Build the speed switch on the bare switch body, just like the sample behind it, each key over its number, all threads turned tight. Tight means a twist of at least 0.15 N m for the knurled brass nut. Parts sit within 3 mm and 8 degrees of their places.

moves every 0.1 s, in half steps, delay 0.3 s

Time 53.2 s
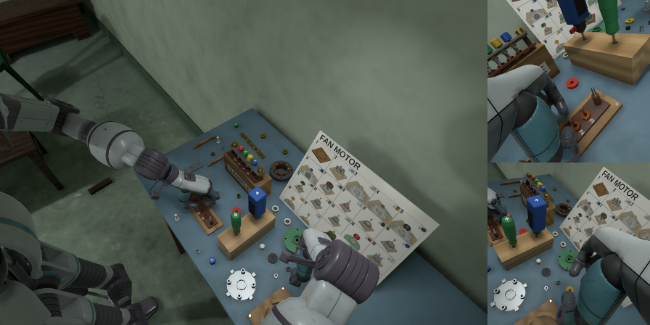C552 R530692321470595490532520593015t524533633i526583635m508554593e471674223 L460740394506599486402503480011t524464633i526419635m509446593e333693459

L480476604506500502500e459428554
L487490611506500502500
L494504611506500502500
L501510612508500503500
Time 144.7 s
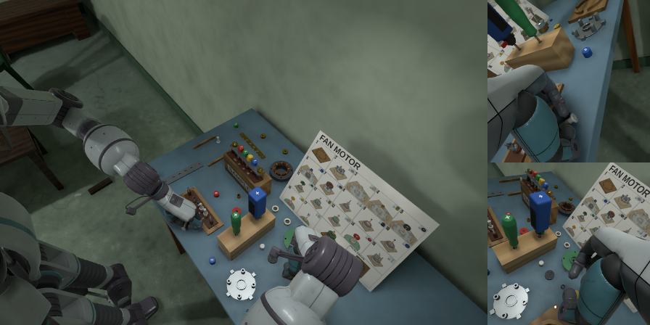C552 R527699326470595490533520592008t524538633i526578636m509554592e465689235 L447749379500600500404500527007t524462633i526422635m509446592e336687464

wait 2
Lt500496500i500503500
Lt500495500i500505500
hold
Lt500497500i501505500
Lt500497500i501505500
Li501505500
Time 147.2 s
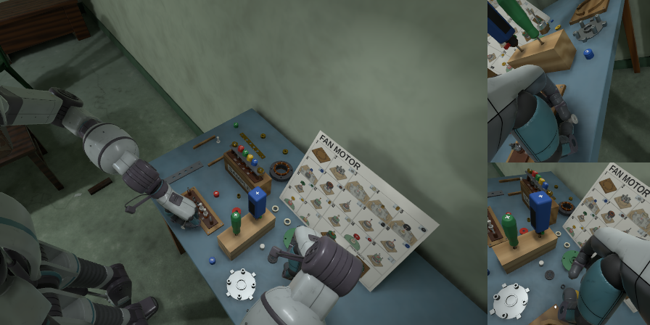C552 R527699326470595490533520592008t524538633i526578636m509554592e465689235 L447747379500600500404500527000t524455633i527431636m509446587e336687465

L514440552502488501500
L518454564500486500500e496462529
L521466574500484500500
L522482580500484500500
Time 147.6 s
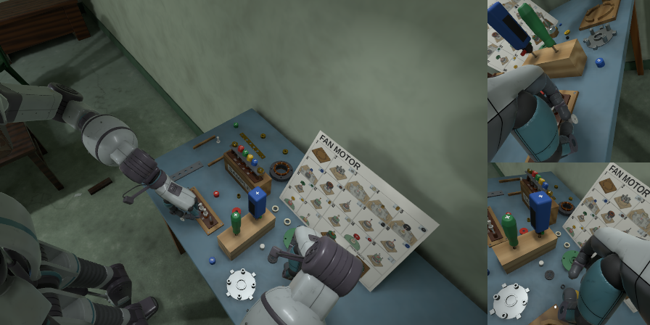C552 R527699326470595490533520592008t524538633i526578636m509554592e465689235 L448736383500600500403500523000t524455633i527431636m509446587e337683468

L521494581500482500500
L519506583500482500500
L521512581500482500500
L522522580500482500500
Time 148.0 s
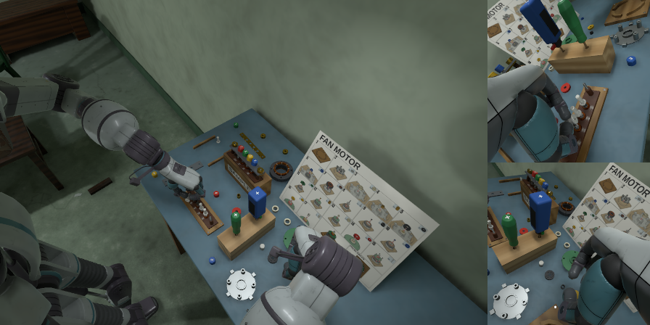C552 R527699326470595490533520592008t524538633i526578636m509554592e464689235 L452729397500600500401500513000t524455633i527431636m509446587e335676474

L521530577500482500500
L520540568501486498500
L516546560503488500500e493500500
L511546547503490500500
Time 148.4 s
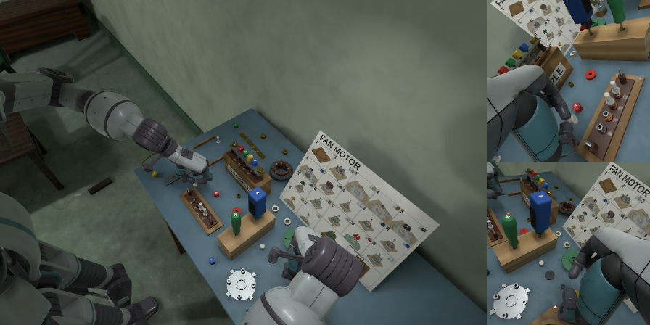C552 R527699326470595490533520592008t524538633i526578636m509554592e464689235 L456731413499600499400499500000t524455633i527431636m509446587e332673476

L508538530500492500500
L504524515
hold
hold
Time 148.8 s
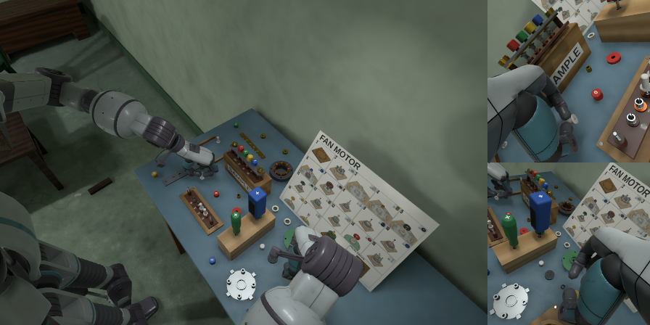C552 R527699326470595490533520592008t524538633i526578636m509554592e464689235 L460740426499600500400499491000t524455633i527431636m509446587e330673476

L500500497501500498500
hold
hold
hold
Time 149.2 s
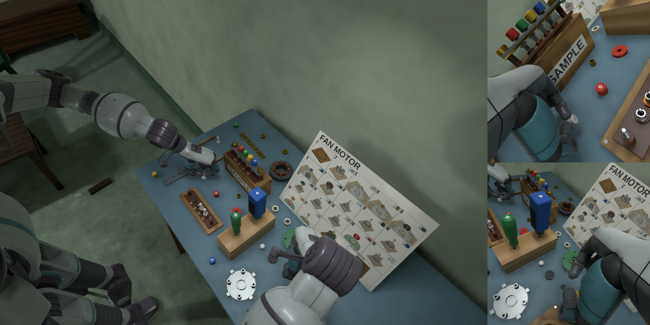C552 R527699326470595490533520592008t524538633i526578636m509554592e464689235 L460743428499600499401499489000t524455633i527431636m509446587e330673475

L500504500
L500510500
L500514500
L500512500
L500512500
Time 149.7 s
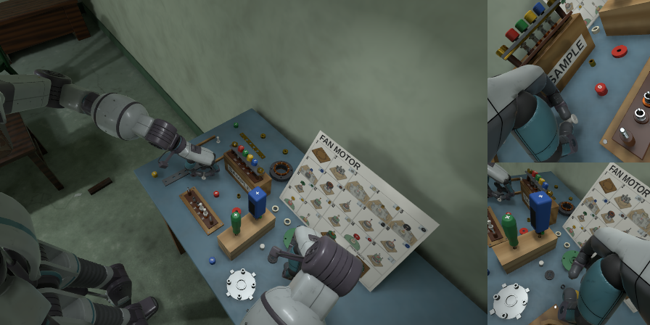C552 R527699326470595490533520592008t524538633i526578636m509554592e464689235 L460743428500600500401500489000t524455633i527431636m509446587e330674475

L500512500
L500514500
L500512500
L500512500
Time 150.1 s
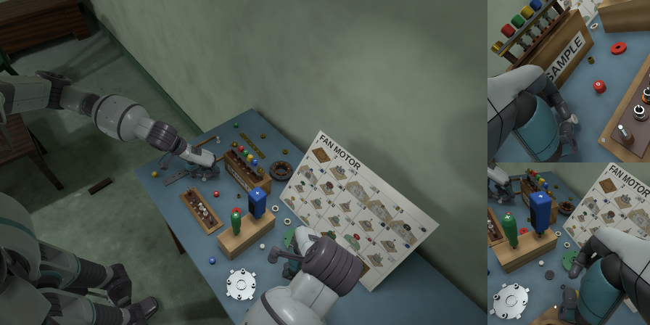C552 R527699326470595490533520592008t524538633i526578636m509554592e464689235 L460746428500600500401500489000t524455633i527431636m509446587e330675474

L500512500
L500514500
L500512500
L500500500
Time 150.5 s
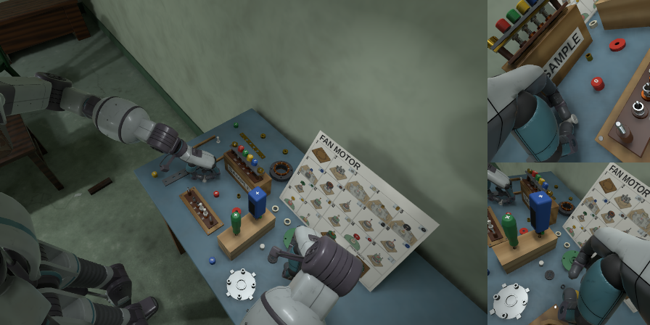C552 R527699326470595490533520592008t524538633i526578636m509554592e464689235 L460748428500600500401500489000t524455633i527431636m509446587e330676473

hold
hold
hold
hold
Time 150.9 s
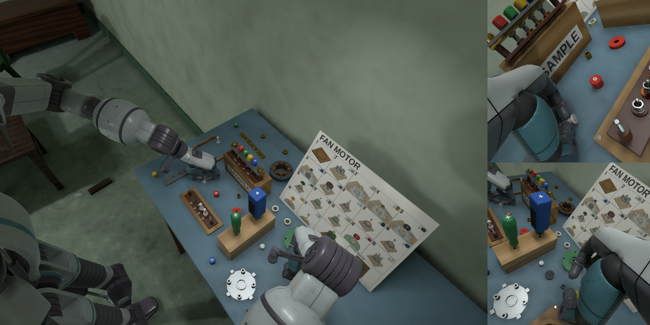C552 R527699326470595490533520592008t524538633i526578636m509554592e464689235 L460749428500600499401500489000t524455633i527431635m509446587e330676473

hold
Lt501498500
L499500502t500499500
Lt500501500i500499500
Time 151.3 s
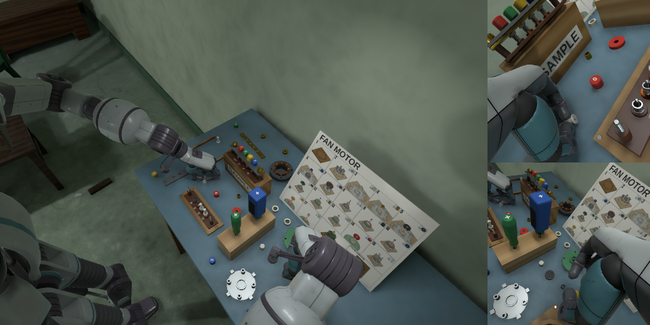C552 R527699326470595490533520592008t524538633i526578636m509554592e464689235 L460749428500600500401500489000t524455633i527431635m509446587e330676473

hold
Lt500501500i500499500
Lt500501500i500499500
Lt500503500i500497500
Lt500506500i499492500m500500501
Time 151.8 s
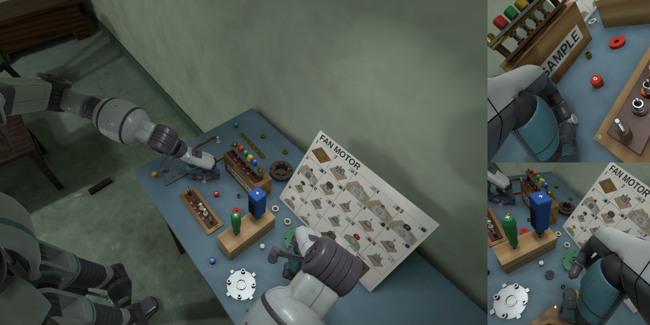C552 R527699326470595490533520592008t524538633i526578636m509554592e464689235 L460749428500600500401500489000t524456633i527430635m509446587e330676473

Lt500507500i498491500m500500503
Li499493500m500500505
Lt500502500i499496500
Lm499500503
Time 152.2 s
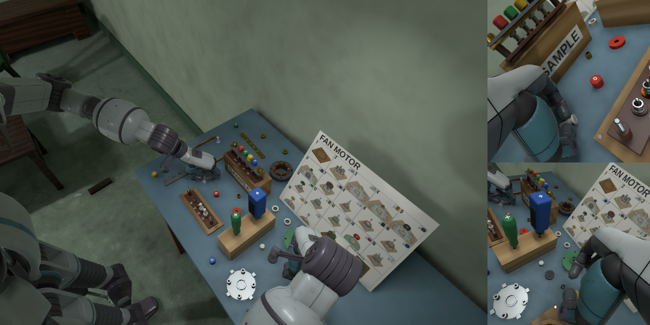C552 R527699326470595490533520592008t524538633i526578636m509554592e464689235 L460749428500600500401500489002t524459633i527427635m509446587e330676473

Li500498500
L500496500i500499500
L500488500
L500478500496500499500i500501500
L499468502491500499500
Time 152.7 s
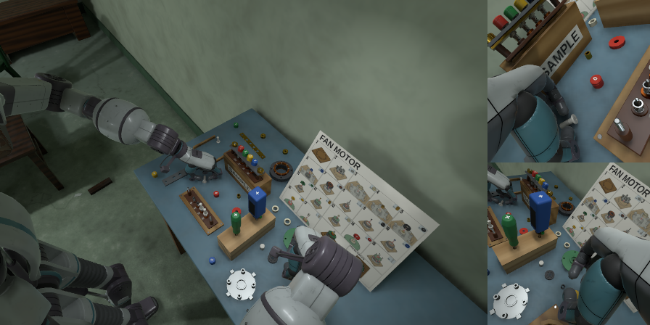C552 R527699326470595490533520592008t524538633i526578636m509554592e464689235 L460749428500600500401500489010t524463633i526420635m508446592e330676473

L498464503484500498500
L495462507474500499500
L493470510465500497500
L495480511462500495500
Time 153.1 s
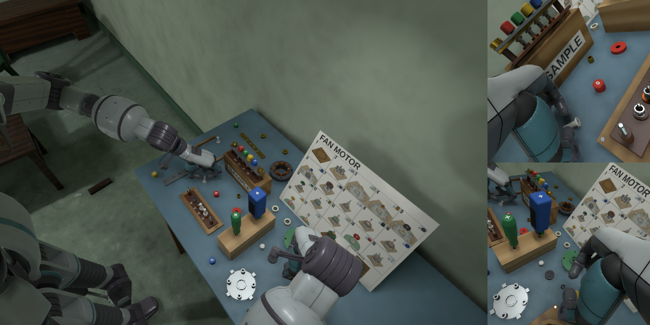C552 R527699326470595490533520592008t524538633i526578636m509554592e464689235 L460745428500600497401500489010t524464633i526420635m508446592e329674474

L495492511461500496500
L496496509461500496500
L496502509461500496500
L494508508459500495500
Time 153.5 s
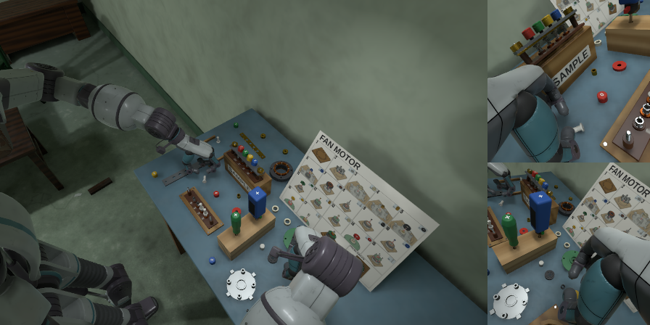C552 R527699326470595490533520592008t524538633i526578636m509554592e464689235 L459739428502597477401500489010t524464633i526420635m508446592e324668478

L493514510460500494500
L493520510462498495500
L495526507465498497500
L497530505468500497500
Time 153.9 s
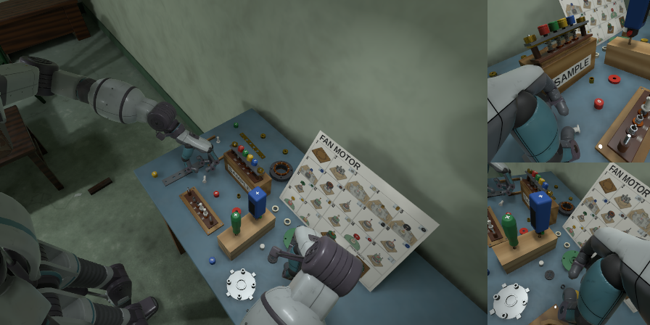C552 R527699326470595490533520592008t524538633i526578636m509554592e464689235 L458739429504587452401499490010t524464633i526420635m508446592e322664480

L498522503478500497500
hold
hold
L500500500
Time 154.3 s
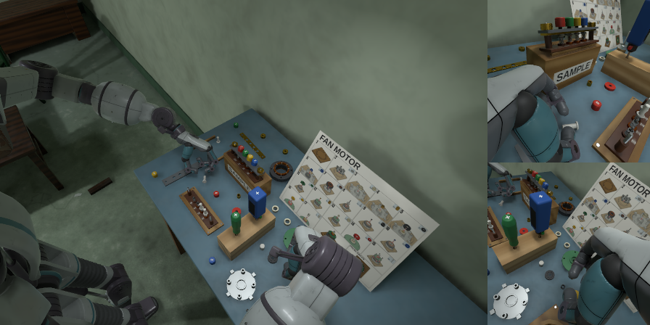C552 R527699326470595490533520592008t524538633i526578636m509554592e464689235 L458742429507573432401500490010t524464633i526420635m508446592e320668478

hold
hold
hold
L502502497500502500500
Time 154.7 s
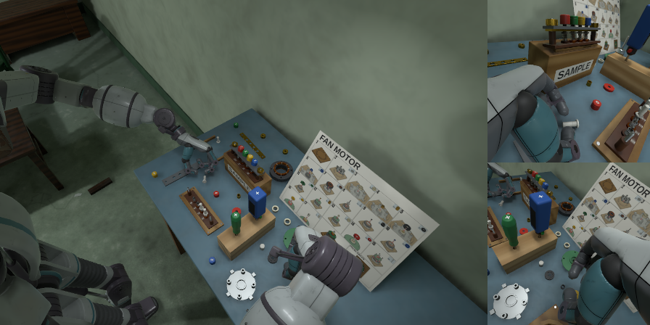C552 R527699326470595490533520592008t524538633i526578636m509554592e464689235 L457744429508570429401500489010t524464633i526420635m508446592e320670476

L506502495500504500500t501499500i500502500m500500498
L510504493500508500500t500498500m500499501
L510504493500508500500t500499500m500500499e520504500
L510504493500508500500t500501500m500500502
L510502493500508500500t500501500m500500501
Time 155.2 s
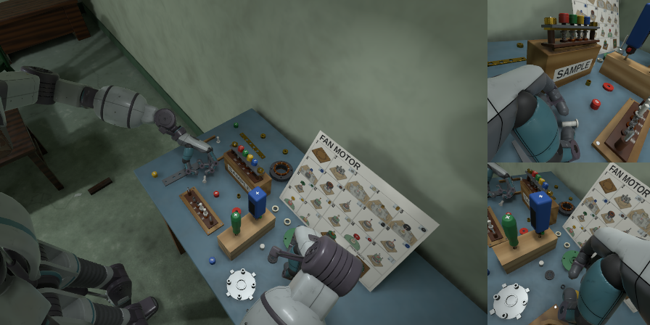C552 R527699326470595490533520592008t524538633i526578636m509554592e464689235 L458744429507570429400500491010t524463633i526420635m508446592e321671476

L509506491499506502500t500499500i500502500m500500499
L503508495t501500500i500501500m500499500
L501510498500502500500t500499500i500499500
L500512500i500499500
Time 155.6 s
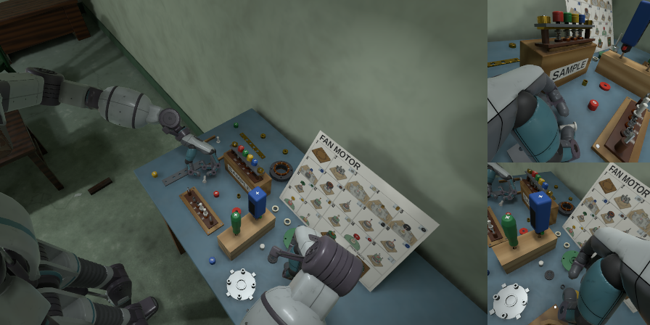C552 R527699326470595490533520592008t524538633i526578636m509554592e464689235 L460745427503570428400500497009t524463633i526422635m508446593e325672475

L500512500
L500512500
L500512500
L500512500
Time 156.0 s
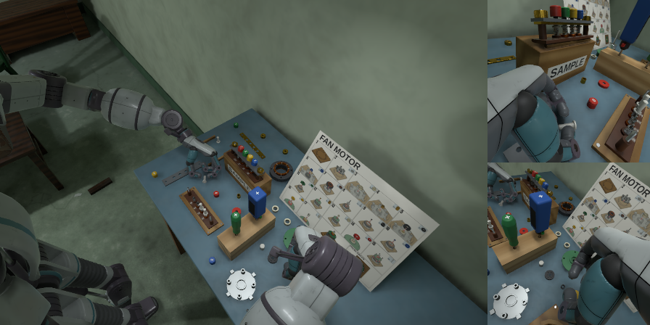C552 R527699326470595490533520592008t524538633i526578636m509554592e464689235 L460747427501570428400500498009t524462633i526421635m508445592e326674474

L500510500
L500500500
hold
hold
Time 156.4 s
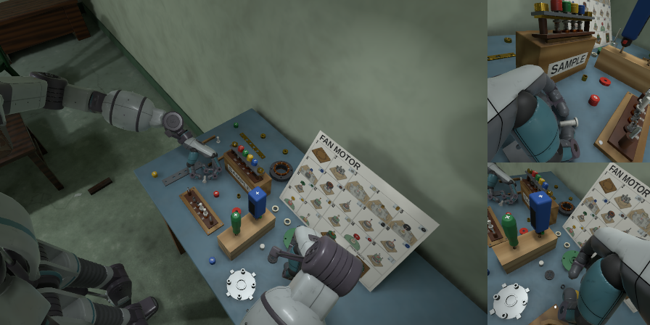C552 R527699326470595490533520592008t524538633i526578636m509554592e464689235 L460749427501570428400500498009t524462633i526421635m508445592e327675473

Lt500500501
hold
hold
Li500501500
